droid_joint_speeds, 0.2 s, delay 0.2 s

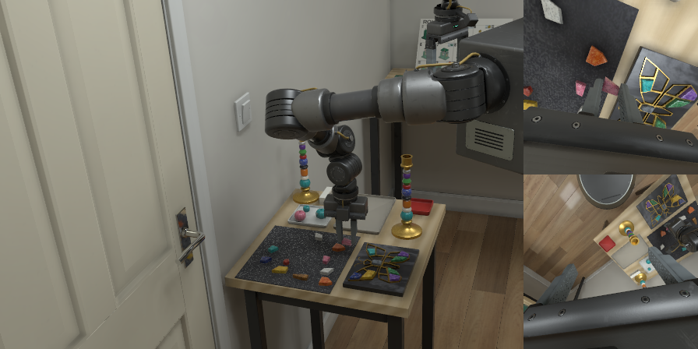R joints 133 8 -86 126 -69 39 -143, 315 -31 485, 0 0 -100, 0 100 0, 110. L joints 82 33 -125 110 -54 -19 -74, 413 256 58, 1 0 -100, -84 -54 -1, 25. Torso joints 857. Camera -698 1339 989, 73 -54 -42, -62 -78 -9

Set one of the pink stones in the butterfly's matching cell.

[0.00, 0.01, 0.00, 0.01, 0.00, 0.00, 0.00, 0.00, -0.09, -0.14, -0.07, 0.39, -0.10, -0.34, -1.36, 0.82, -0.001]
